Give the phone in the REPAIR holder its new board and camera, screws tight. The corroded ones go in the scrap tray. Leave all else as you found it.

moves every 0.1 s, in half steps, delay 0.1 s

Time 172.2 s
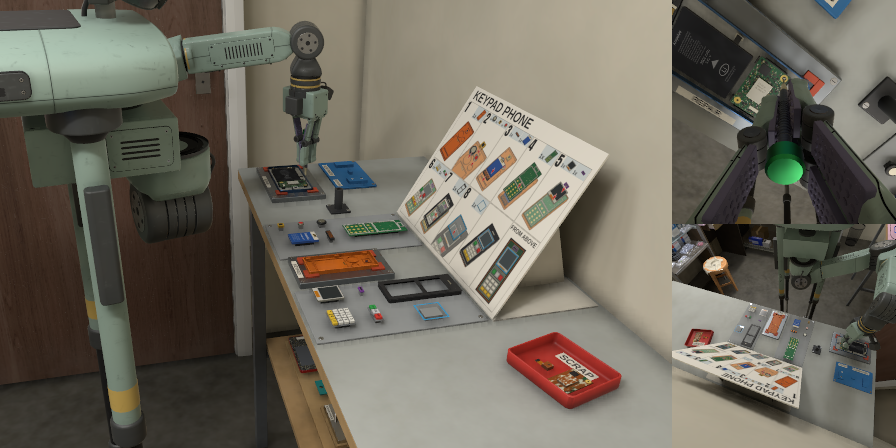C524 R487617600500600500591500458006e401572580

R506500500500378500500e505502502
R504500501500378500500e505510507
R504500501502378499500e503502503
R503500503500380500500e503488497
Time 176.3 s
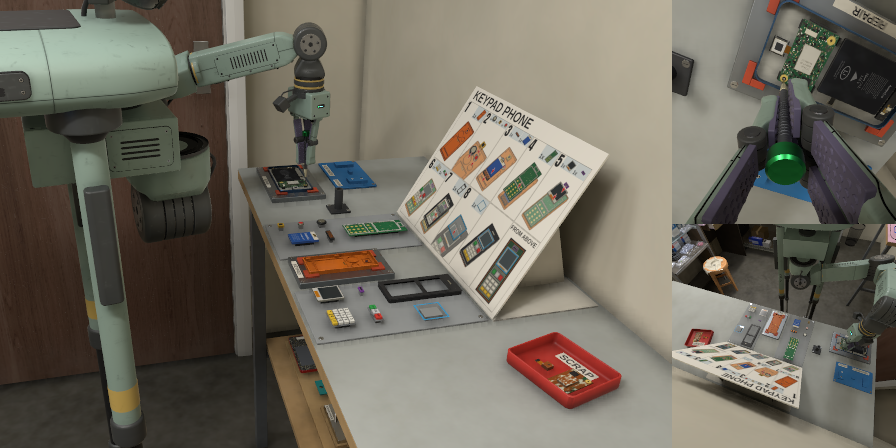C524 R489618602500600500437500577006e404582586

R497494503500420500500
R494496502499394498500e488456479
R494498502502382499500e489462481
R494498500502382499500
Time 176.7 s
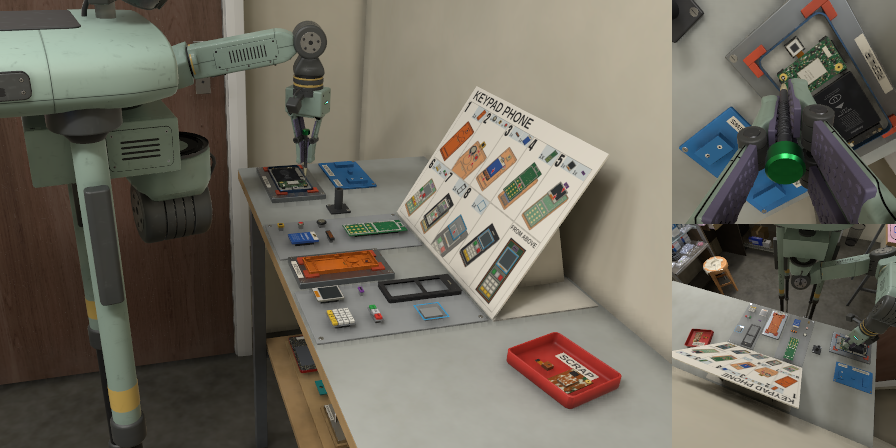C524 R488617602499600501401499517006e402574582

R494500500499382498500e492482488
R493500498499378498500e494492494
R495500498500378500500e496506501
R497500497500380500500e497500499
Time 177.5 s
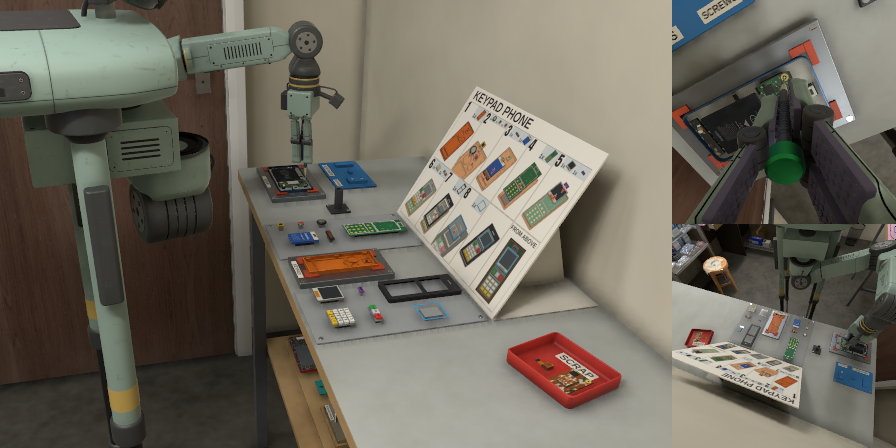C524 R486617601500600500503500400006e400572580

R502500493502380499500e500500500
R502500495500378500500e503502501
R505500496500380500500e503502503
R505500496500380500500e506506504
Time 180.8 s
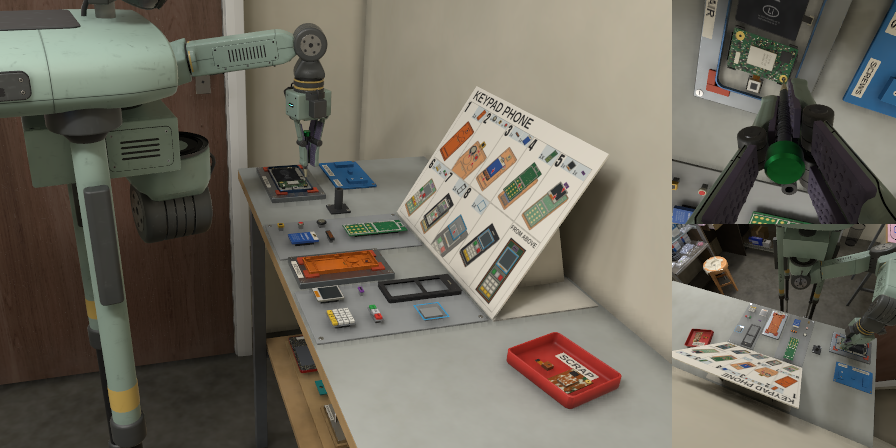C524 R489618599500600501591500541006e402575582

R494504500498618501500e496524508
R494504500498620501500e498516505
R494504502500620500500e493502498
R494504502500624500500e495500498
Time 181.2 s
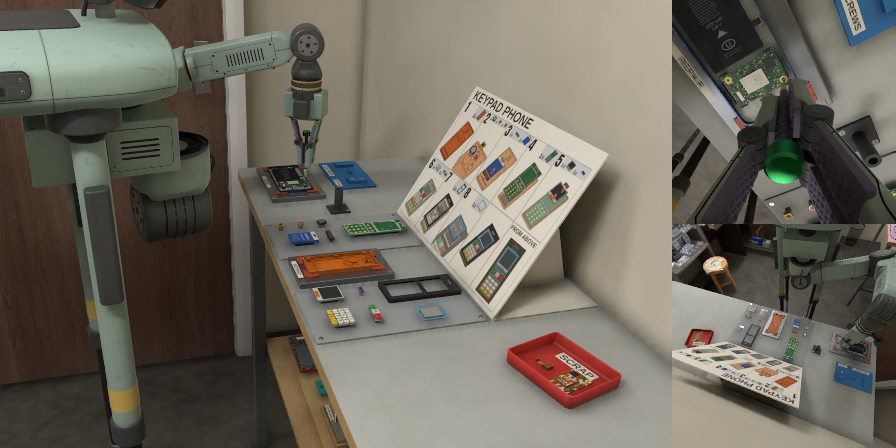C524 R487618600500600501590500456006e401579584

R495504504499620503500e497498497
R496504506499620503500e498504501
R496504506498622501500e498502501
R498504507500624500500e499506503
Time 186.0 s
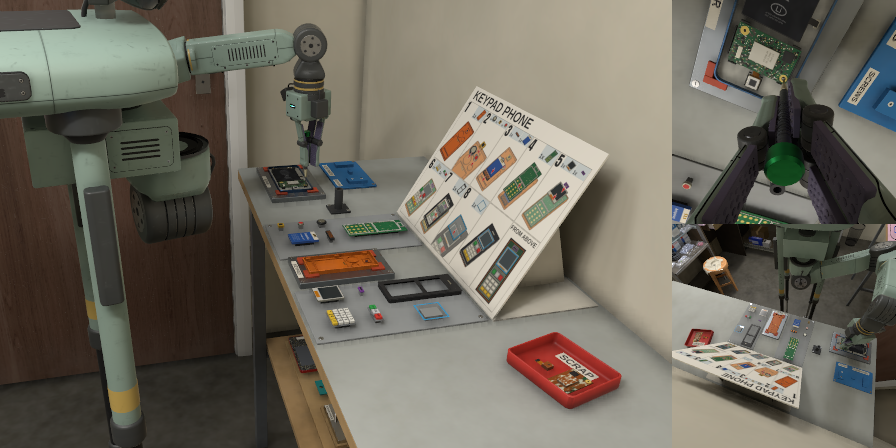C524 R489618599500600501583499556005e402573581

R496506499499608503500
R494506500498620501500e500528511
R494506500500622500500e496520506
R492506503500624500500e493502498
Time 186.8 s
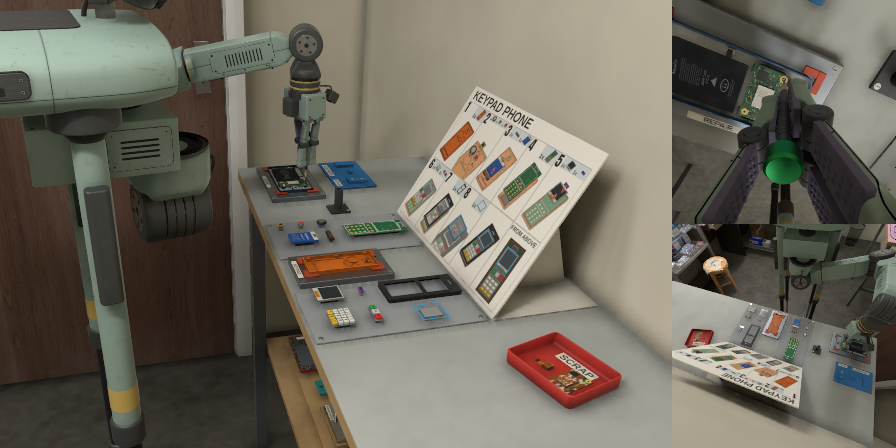C524 R487618600500600500544500410005e401579583

R498506507501624502500e500500500
R500506506501624502500e502496499
R501506508499624503500e503500501
R503506508500620500500e503500501
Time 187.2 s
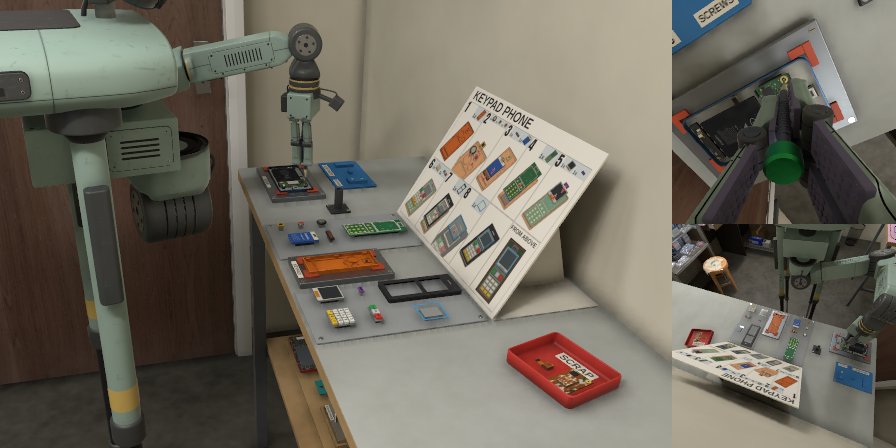C524 R487618601500600500458500409005e401579583

R505506507500622500500e506504504
R506506504501620502500e505500502
R506506504501624502500e508502504
R507506502500622500500e504498501
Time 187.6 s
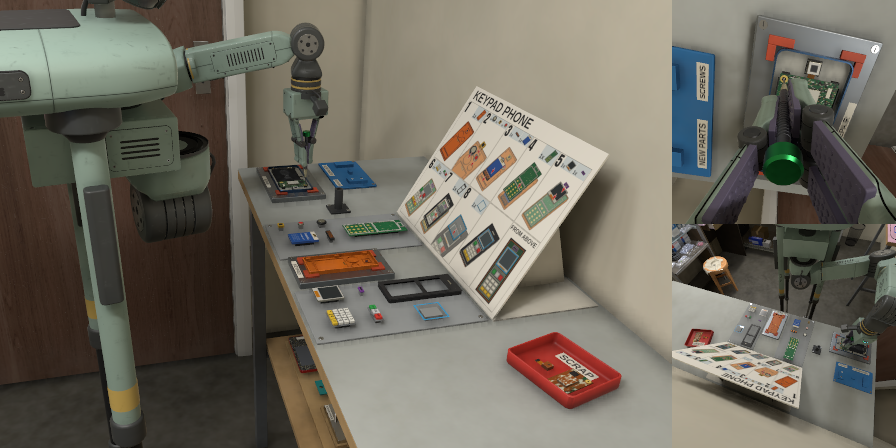C524 R488618602499600500403500476005e402579584

R507506502500620500500
R506506500500622500500e505502502
R506506498500620500500e503504503
R504506499500600500500
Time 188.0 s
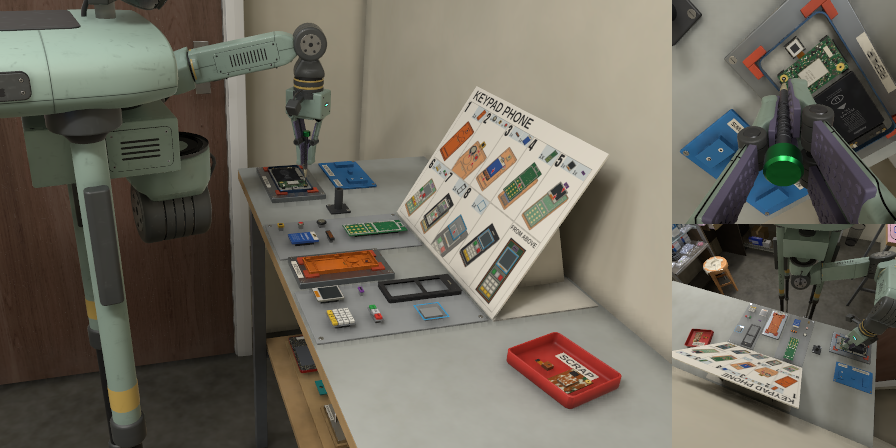C524 R489618602500600500419499559005e403579585

R504506499500572500500
R502506499500540500500
R502506499500514500500
R500506500
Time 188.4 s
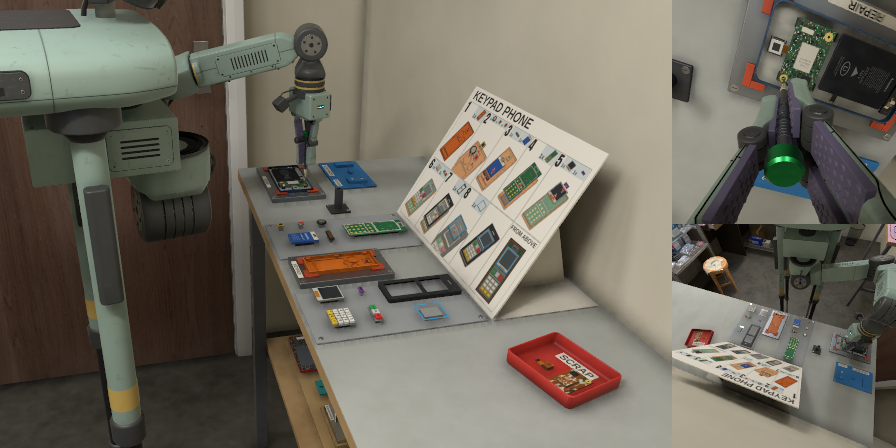C524 R489618602500600501443499582005e404582586

hold
R500504500500496500500
R499500503500476500500
R499494503500448500500
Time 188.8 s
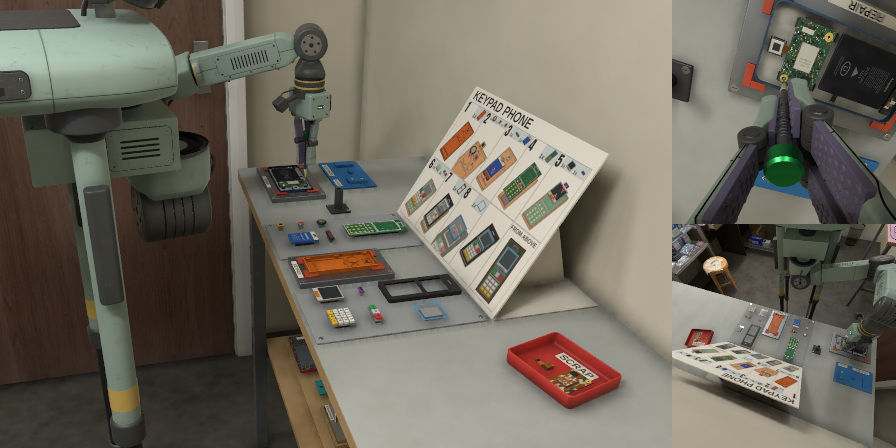C524 R489618602500600501437499578005e404582586

R497492503500418500500
R495494504500394500500e491458480
R494500502500382500500
R494500500500378500500e490472484
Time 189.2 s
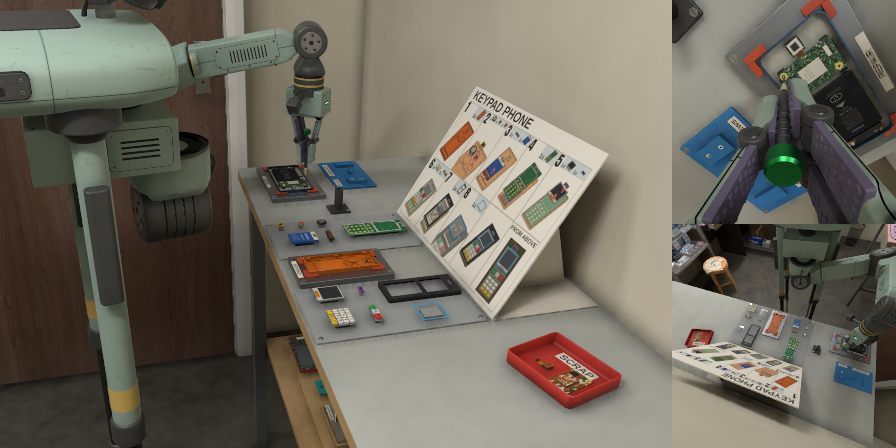C524 R488617602499600500401499517005e403574582

R493500498501380497500e490486491
R493500498502382499500e492496494
R493500498500382500500e494496496
R497500497500380500500e496504499
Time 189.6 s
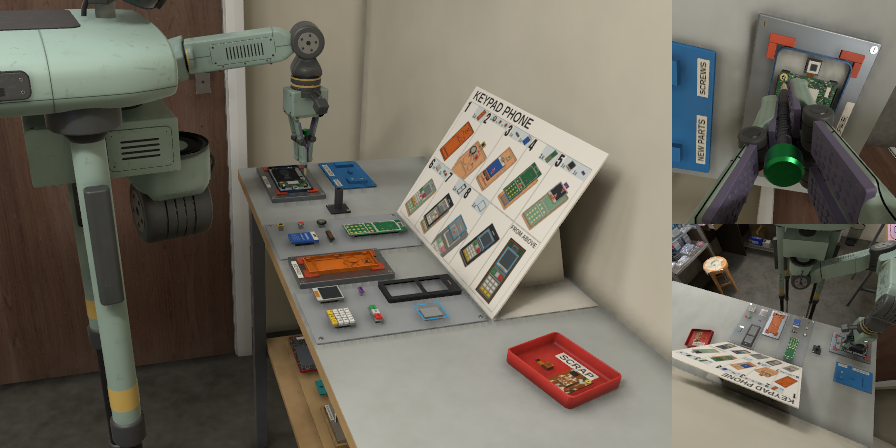C524 R487617602500600500425500434005e401572580

R496500495500380500500e495500498
R497500492500378500500e496504499
R500498494500382500500e498502501
R502500493500378500500e500500500
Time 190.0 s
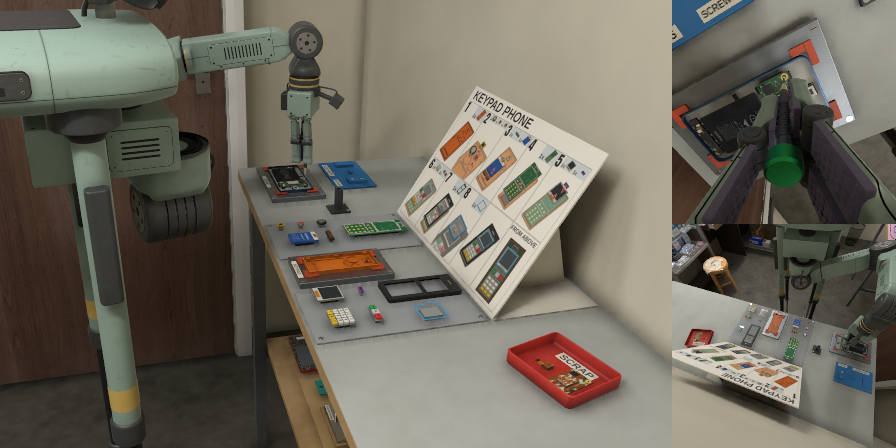C524 R486617601500600500503500400005e400573580

R502500493500380500500e501502502
R502500493502378499500e501496497
R505500496500380500500e503504503
R505500496500378500500e505500502
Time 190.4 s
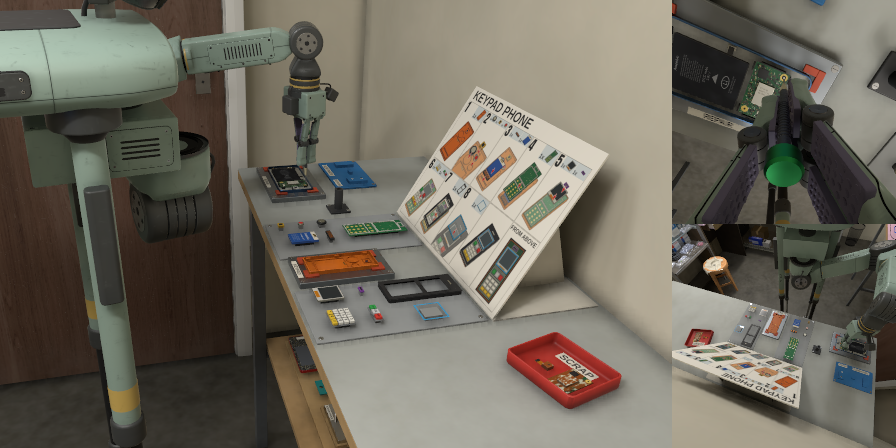C524 R487617600500600500579500439005e400572580

R508500497500380500500e505500502
R506500498500378500500e508500504
R507500502500380500500e507498502
R505500502500380500500e506504504
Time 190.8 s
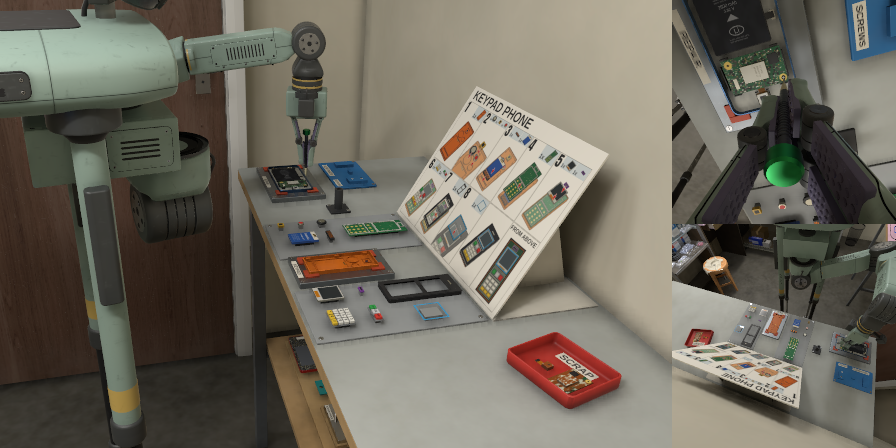C524 R489617599500600500594500533005e402572581

R505500502500402500500e505502502
R503500501500430500500
R503502501501462502500
R500504500
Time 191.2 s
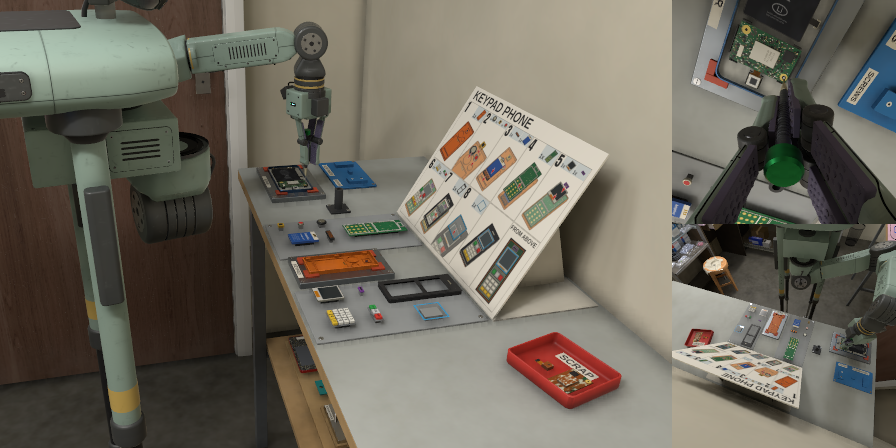C524 R489617600499600500572500570005e403571581

R500502500500498500500
hold
R500500500
hold
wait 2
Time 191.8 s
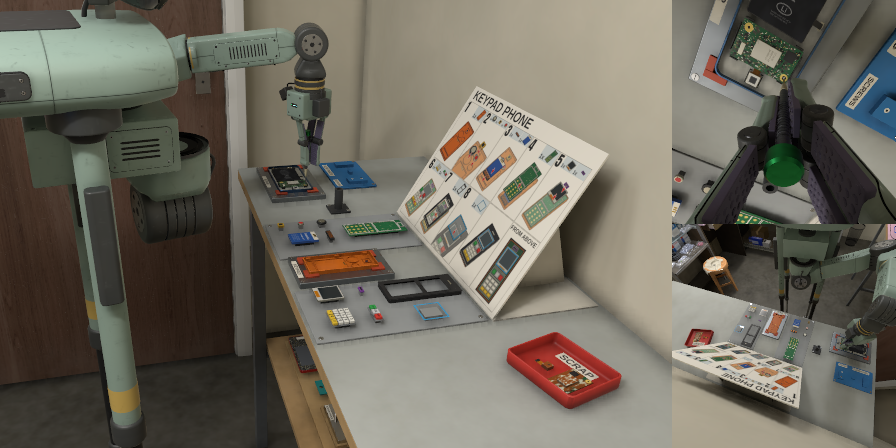C524 R489617600499600500571500570005e403571581

R500502500
R500504500500504500500
R499506498500524500500
R497506499500550500500
R495506498500582500500
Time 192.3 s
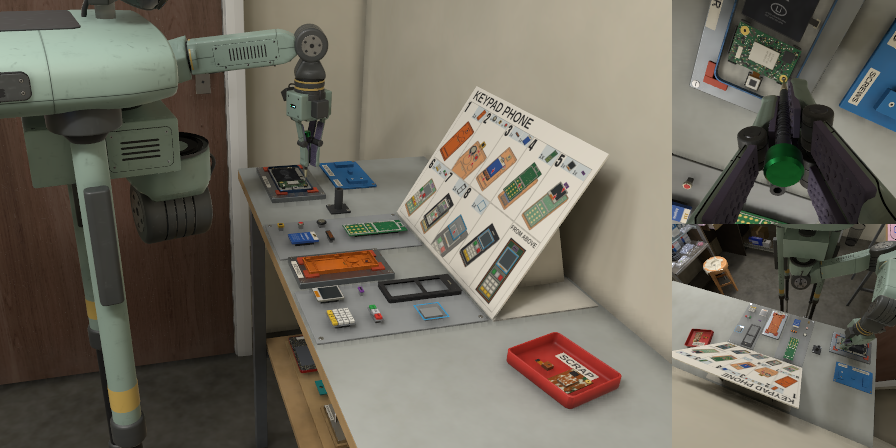C524 R489618599499600500583500556005e402573581

R493506498500608500500e498550520
R494506500498618501500e498532511
R494506500498622501500e498516505
R494506502498622501500e492498496
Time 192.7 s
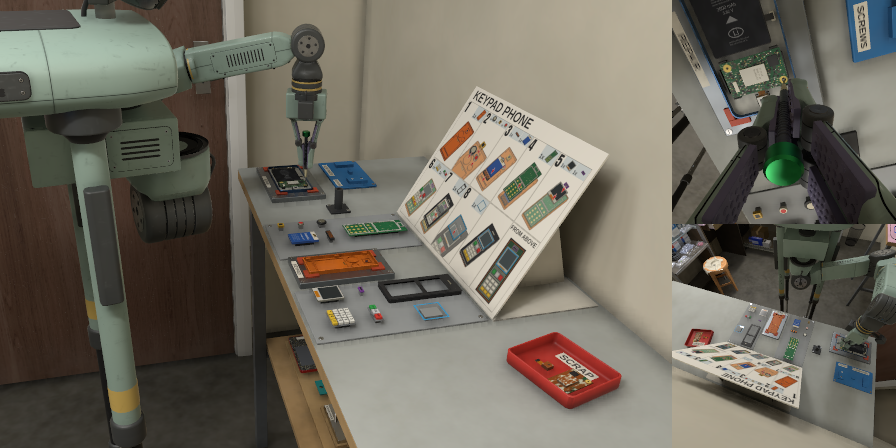C524 R488618599500600501597500478005e402579584

R494506502498622501500
R495506504499624503500e496502499
R496506506501622502500e498504501
R496506508500622500500e497498497
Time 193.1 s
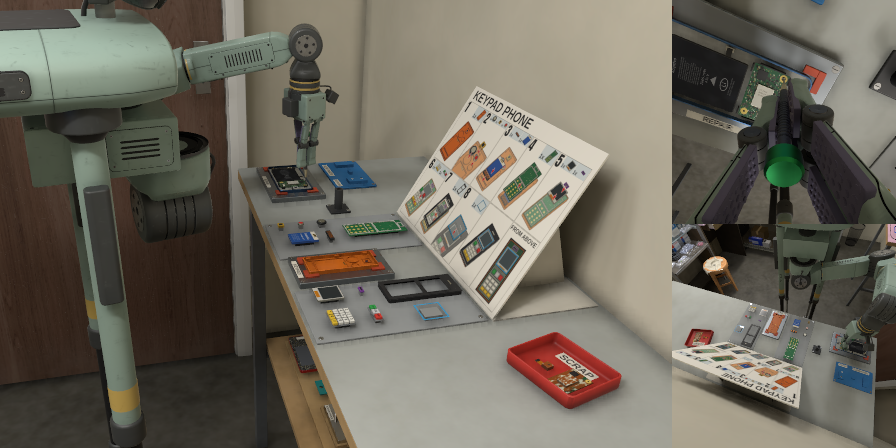C524 R487618600500600501543501410005e401579584

R499506509498620501500e497500499
R501506508498622501500e502496499
R501506508501622502500e503502503
R502506506502622499500e503500501
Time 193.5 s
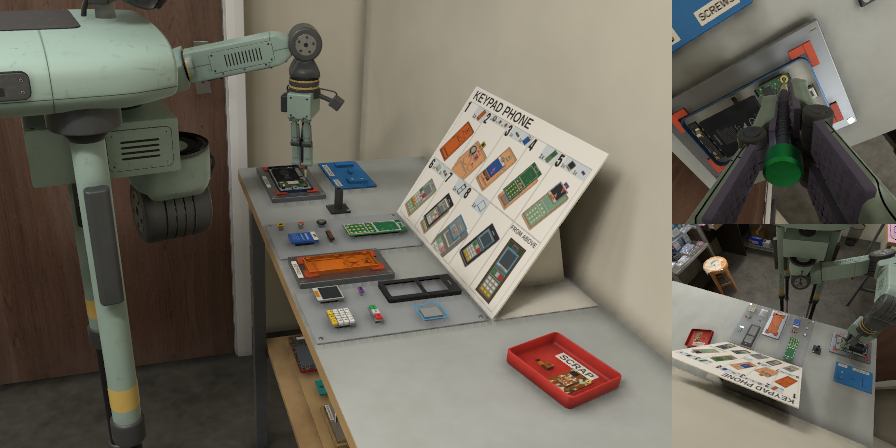C524 R487618601500600500458500409005e401579583

R504506505500622500500e503504503
R506506504500624500500e504498501
R508506504501624502500e508502504
R507506502501624502500e508502504
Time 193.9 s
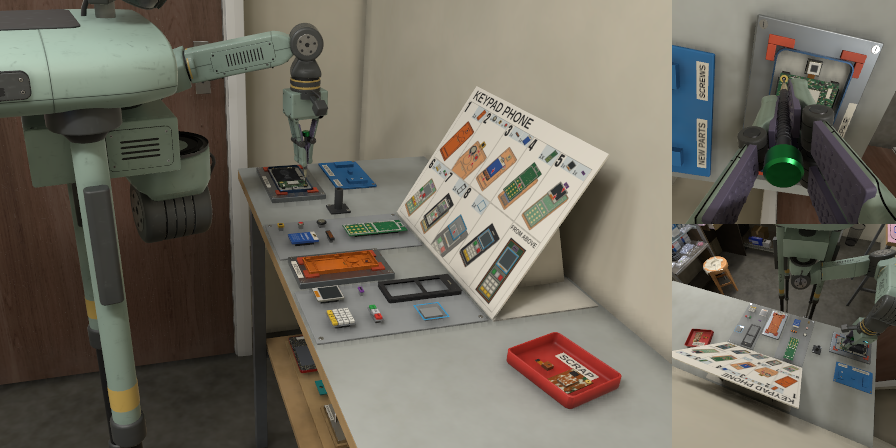C524 R488618602500600500403500475005e402579584

R507506502500622500500e506510506
R506506500500620500500e503502501
R506506498500618500500e504508505
R506506498500598500500
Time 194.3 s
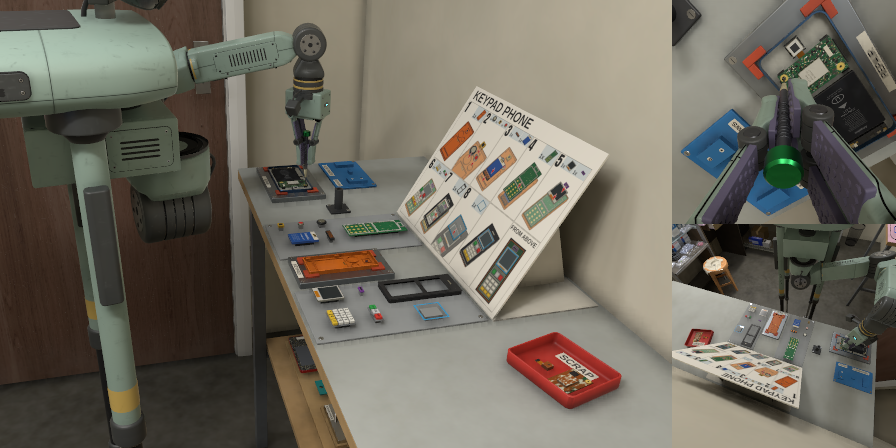C524 R489618602500600501420499559005e403580585

R504506499500570500500
R502506499500538500500
hold
hold
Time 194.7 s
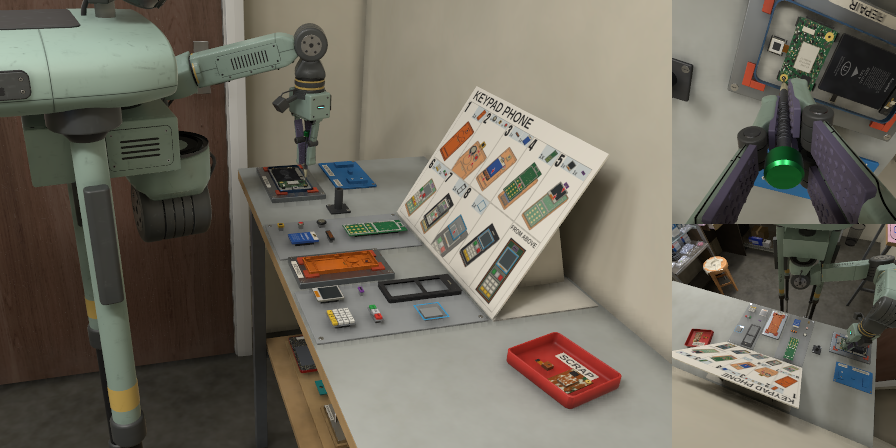C524 R489618602500600501443499582005e404583586

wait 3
R500498500
R501490502500496500500
R505482502500474500500
R510478505500450500500
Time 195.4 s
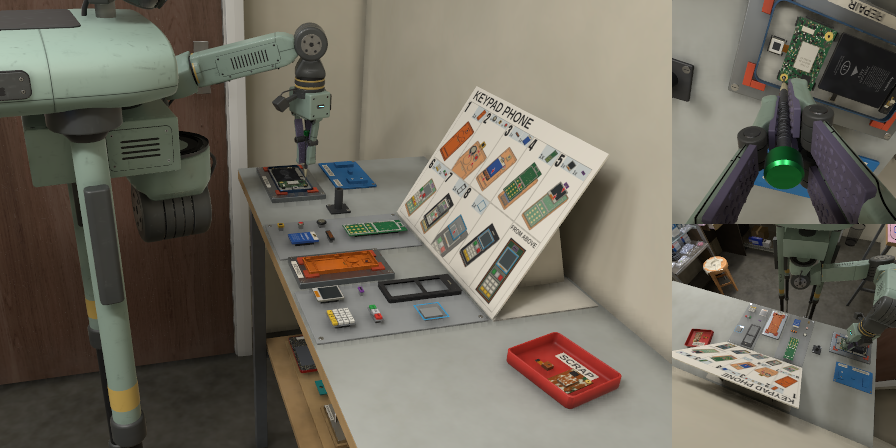C524 R490617602500600501440499580005e405581586

R515484507500422500500e511460490
R518492509500402500500e512456487
R518496509500394500500e512458487
R519496510502390499500e516484498
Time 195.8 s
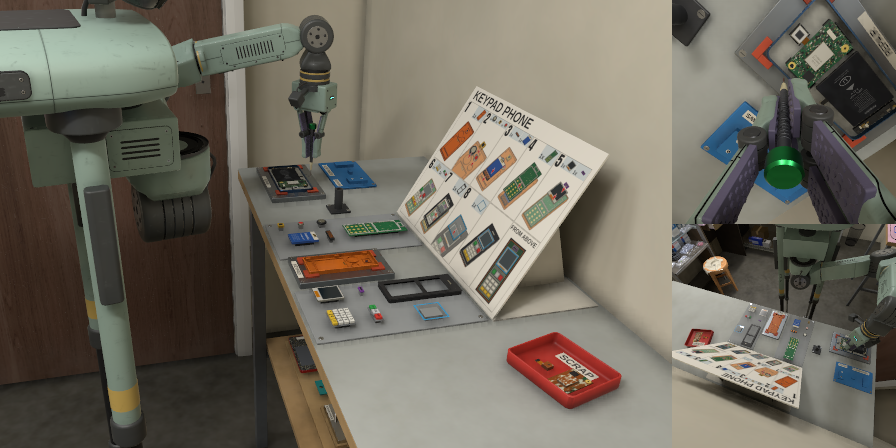C524 R493614603499600500405499531005e408572584

R520496510501390497500e518494502
R521498512501392497500e520504508
R519496510500390500500e519498506
R519498510500388500500e522506509
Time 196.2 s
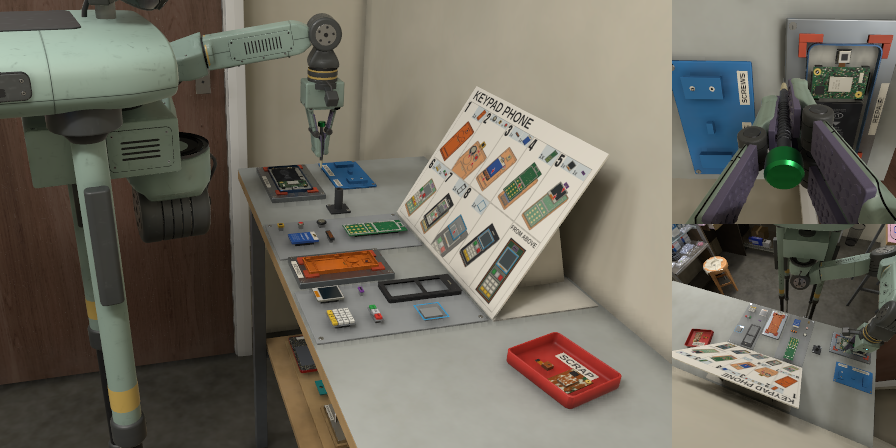C524 R497613606500600500412500453005e412572585

R519498510502392499500e518498504
R520498510502392499500e521498505
R522498509502390499500e523498505
R525500510499388498500
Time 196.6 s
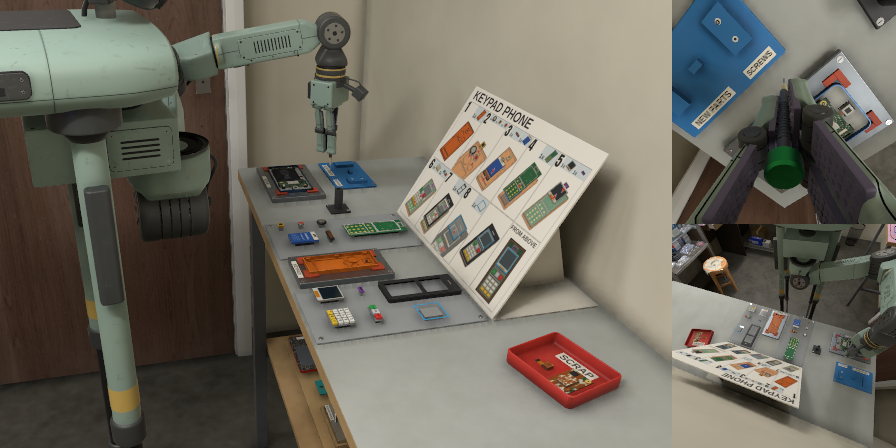C524 R501613608499600500474500403005e417572586

R527502510499390498500e526492501
R529500509502390499500e527498505
R531504508502388499500
R531502508502390499500e527484497
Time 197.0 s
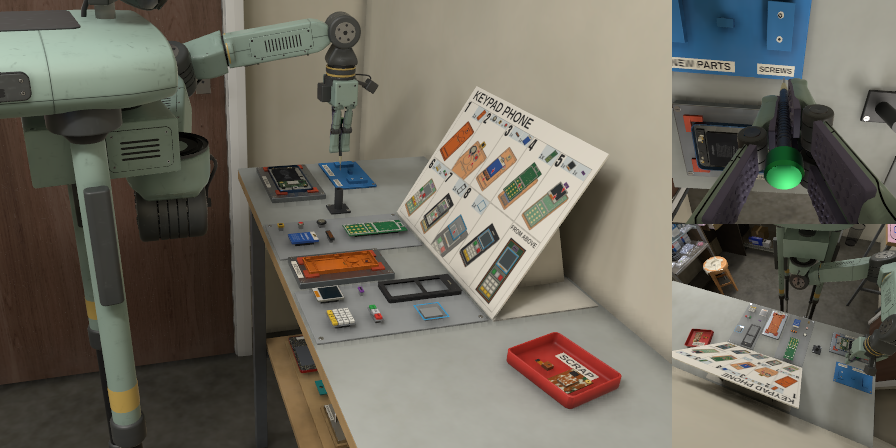C524 R507613610500600500553500415005e423570586

R531502508502390499500e531498504
R531502508500392500500e530498502
R529502509499392498500e531502504
R529502509501390497500e529504505
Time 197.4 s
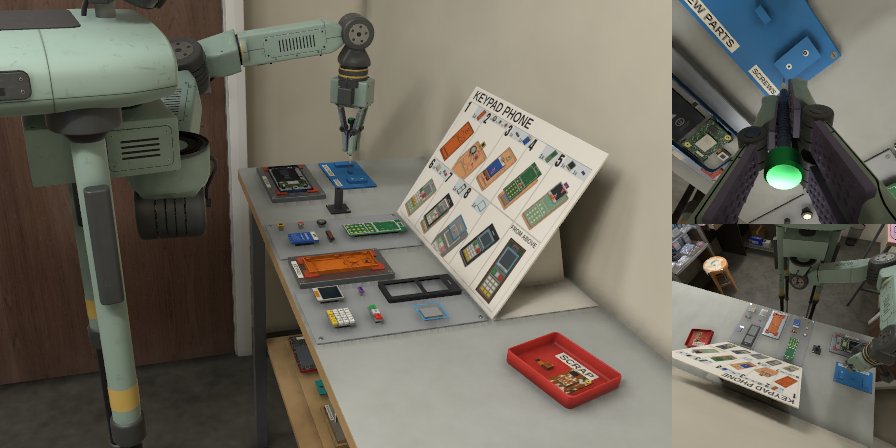C524 R514614612499600500598501480005e430569587

R531504508502392499500e530496500
R529504509500396500500e530498500
R522508507500418500500e523512505
R517514505502442499500e515514505
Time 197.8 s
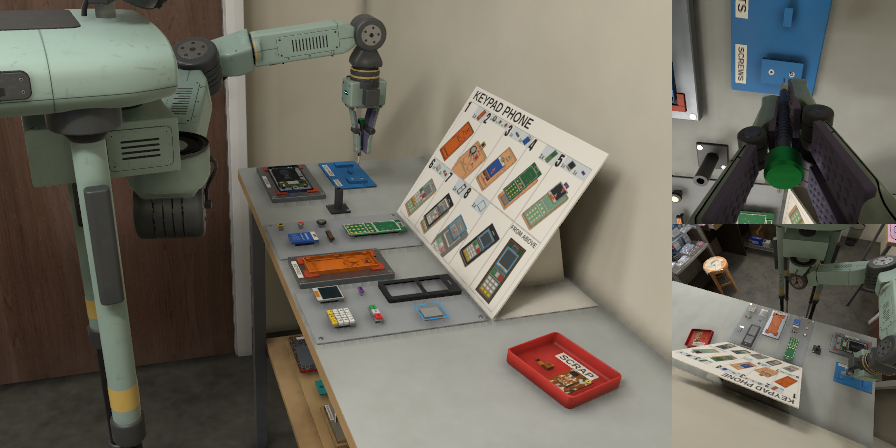C524 R520614614500600500585500553005e436570588

R507514502502468499500
R502512499
hold
hold
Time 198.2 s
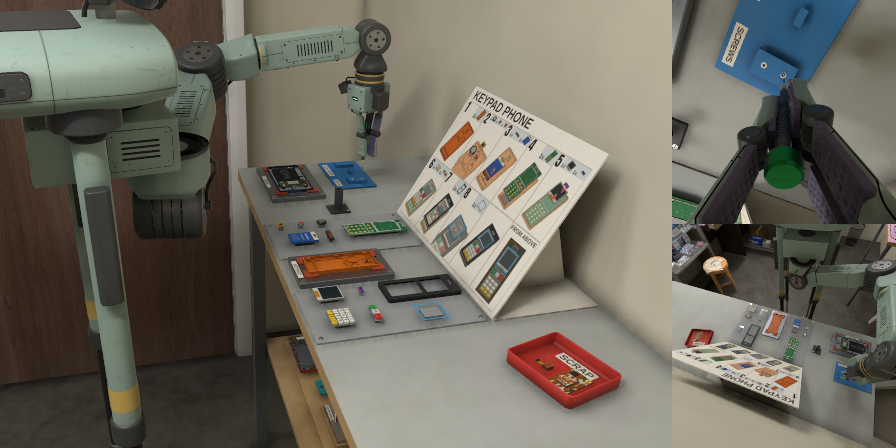C524 R521617614500600501572500569005e436571588

hold
hold
R500500500501500502500
R501502497
R501502497503500501500
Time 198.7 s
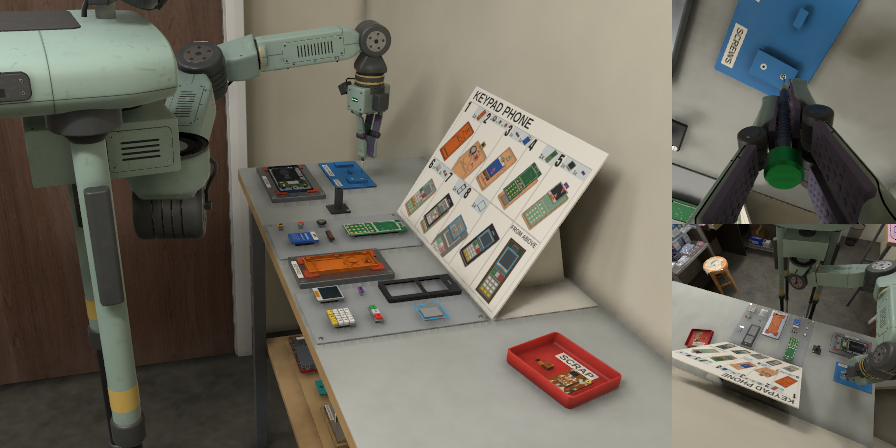C524 R521617614499600501572500569005e436571588

hold
hold
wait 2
R500500500498500501500
hold
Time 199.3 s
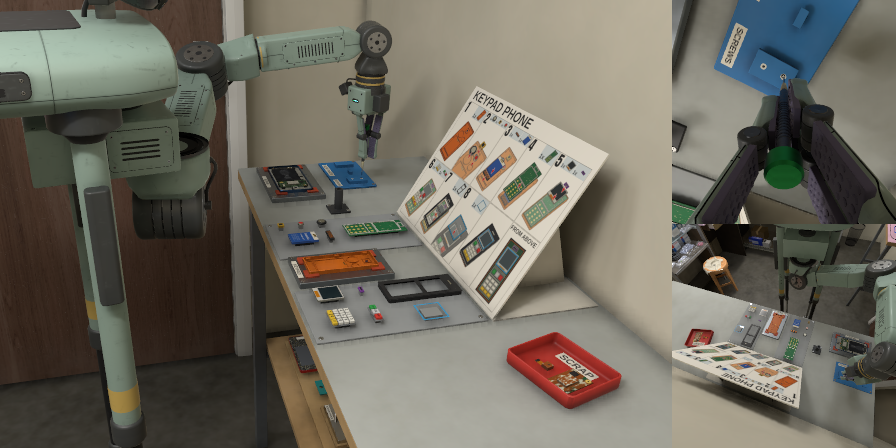C524 R521617614499600502572499569005e436571588

hold
hold
R500502500
R500506500
R500508500
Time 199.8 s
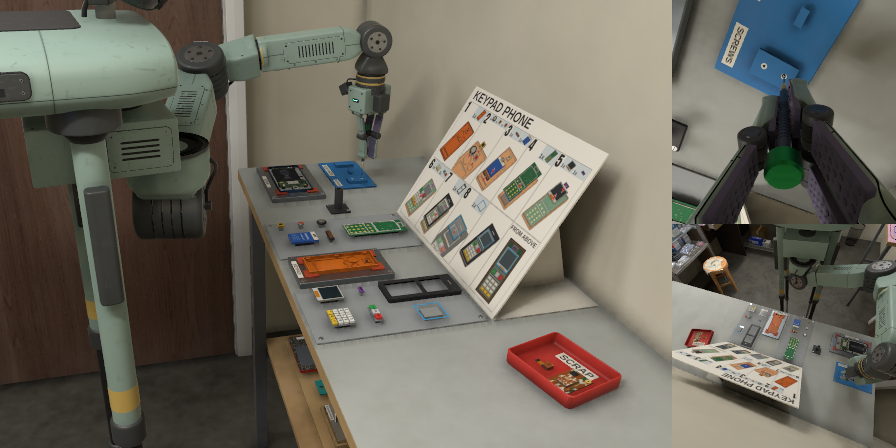C524 R521618614499600501572500569005e437571588

hold
R500502500
hold
hold
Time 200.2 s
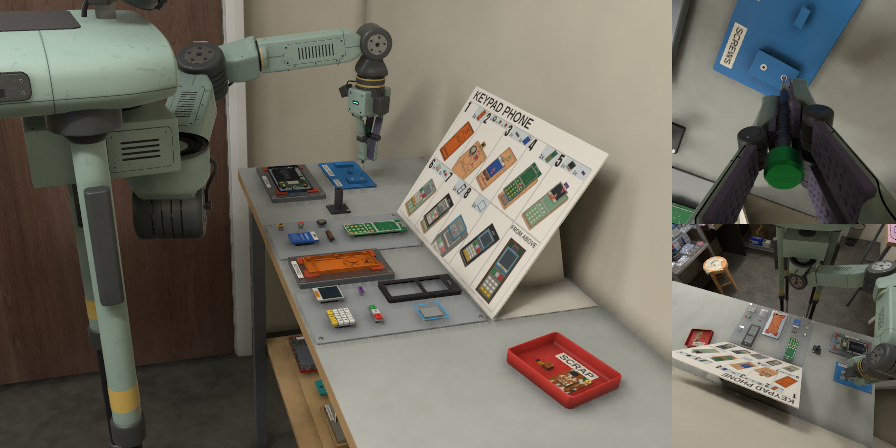C524 R521619614499600501572500569005e436571588

R500498500
R500496500
hold
R500496500
R500496500
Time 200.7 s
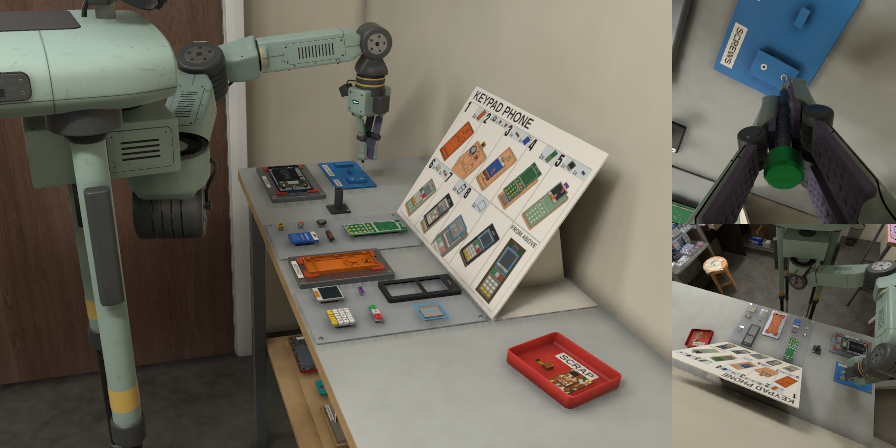C524 R521618614499600501572500569005e437571588

R500494500
R499492498
R493488498500496500500
R480486497499492498500
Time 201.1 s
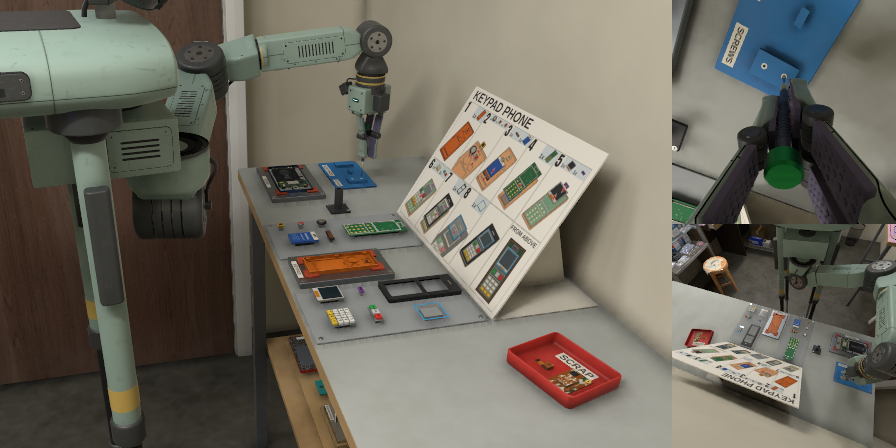C524 R521617614499600501572500569005e436570588

R450482490497482499500
R419480482497472499500e419496493
R391482475497462499500e393510491
R375488470498454501500e380518483
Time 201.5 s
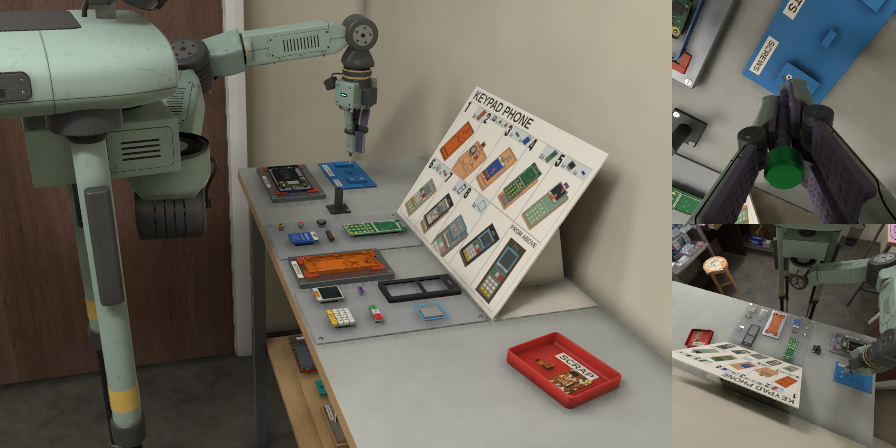C524 R509613611500600501560499580005e420570586

R373498471498454501500e381512470
R379506471498456501500e387502457
R403512477498464501500e411502459
R431516484497474503500
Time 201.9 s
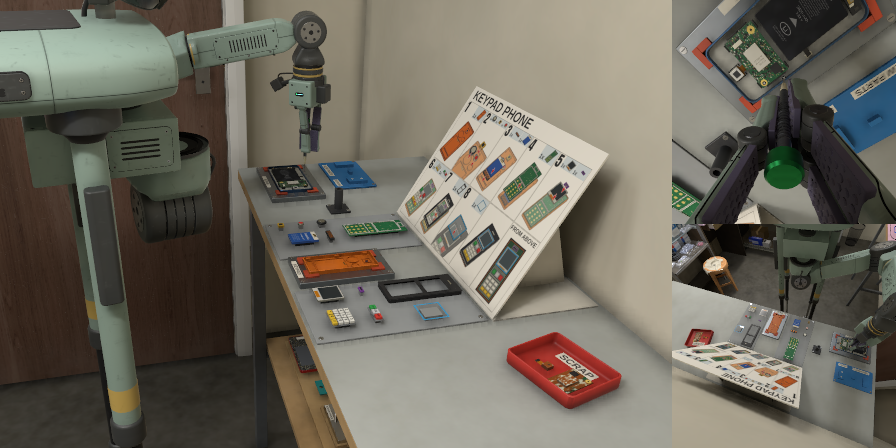C524 R483613605501600501531499595005e396571577

R465518491497486503500
R486514496
hold
R500502500
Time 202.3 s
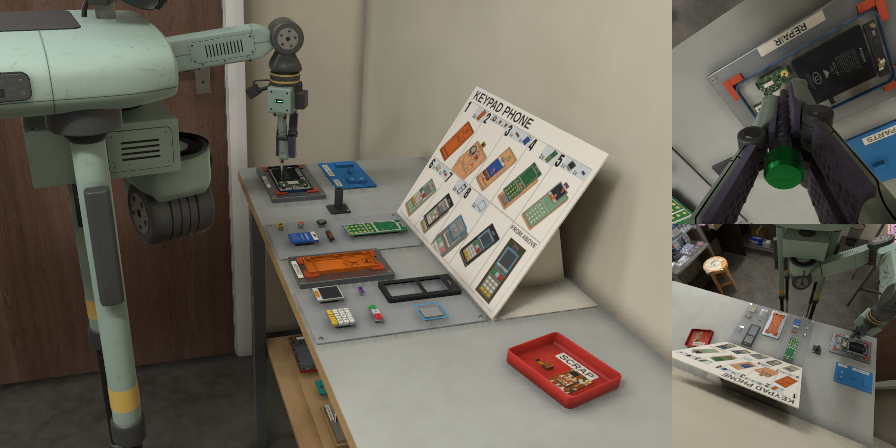C524 R476616603500600500523500597005e392572575

hold
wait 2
R500502500
R501504502501500502500
R501504502
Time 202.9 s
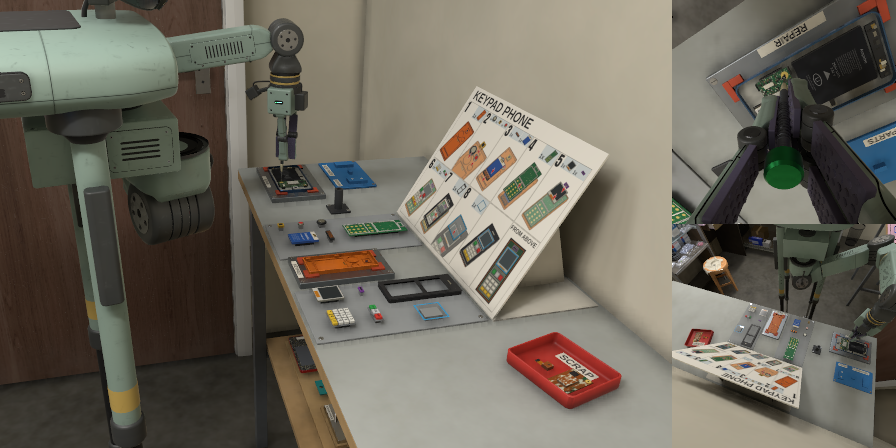C524 R476616603499600500523500597005e392572576

hold
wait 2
R500500500501500502500
hold
hold
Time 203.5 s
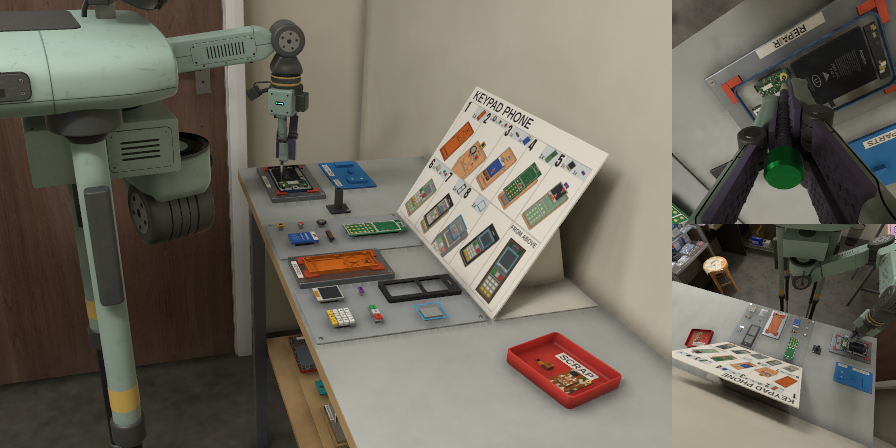C524 R476617603498600500523500597005e393572576

hold
R500502500
hold
R500504500
R500504500
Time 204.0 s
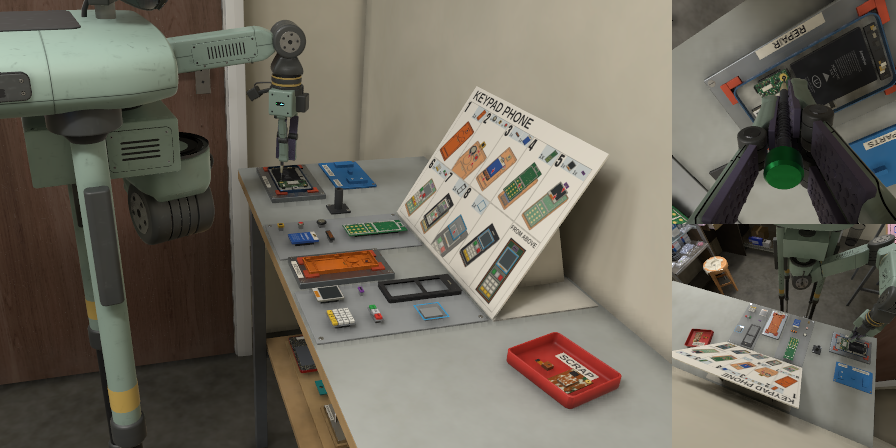C524 R476617603498600500523500597005e393572576

hold
hold
hold
R499500498502500499500
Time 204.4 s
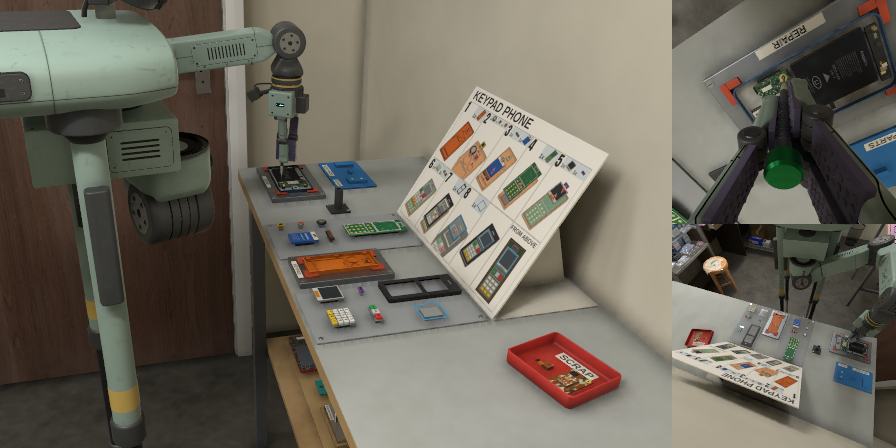C524 R476618603498600500523500597005e393572576

hold
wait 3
R500502500
R500504500
R500504500
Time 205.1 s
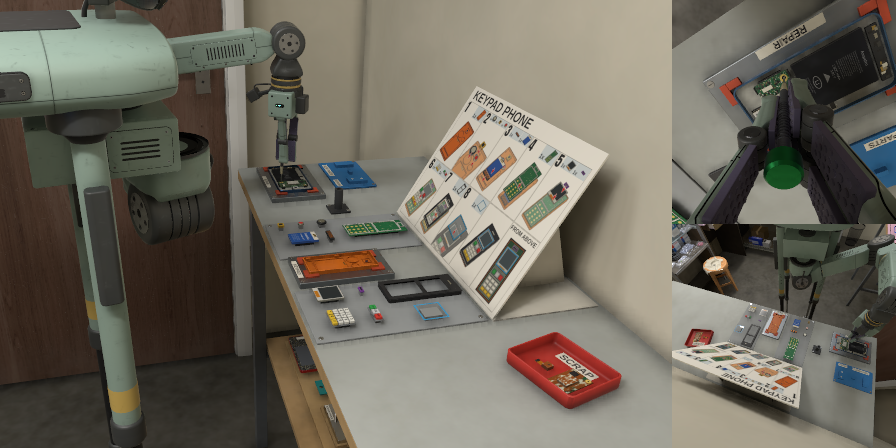C524 R476618603498600501523499597005e392572576

R500506500
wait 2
R498506501497524499500
R497504499497554497500
R495506498497584497500
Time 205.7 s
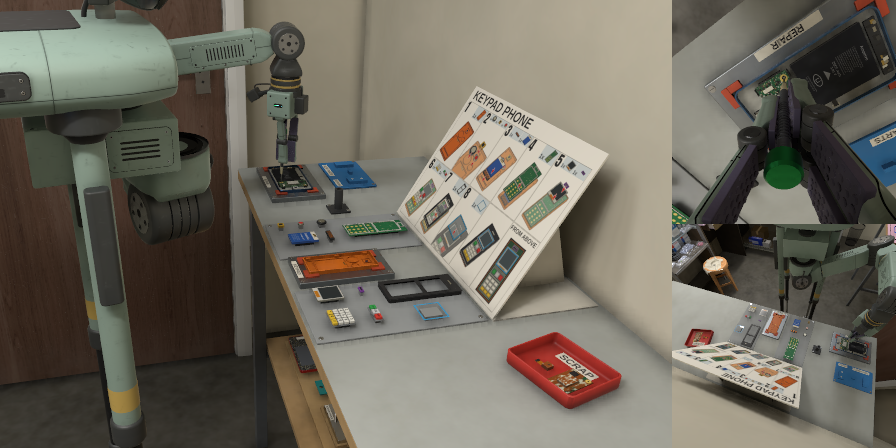C524 R476618603499600501541500591005e392574577

R494506496499606498500
R494506496500622500500e494522506
R494506496500624500500e494498496
R493506498498624501500e492502496
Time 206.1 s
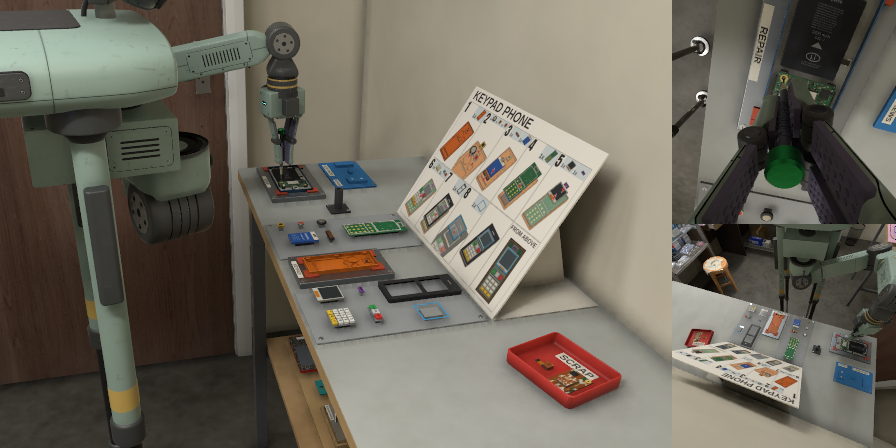C524 R475618602500600501595500532005e390579578

R492506501500622500500e492500494
R492506503500622500500e495504498
R492506503500622500500e494500496
R493504505501622502500e497498497
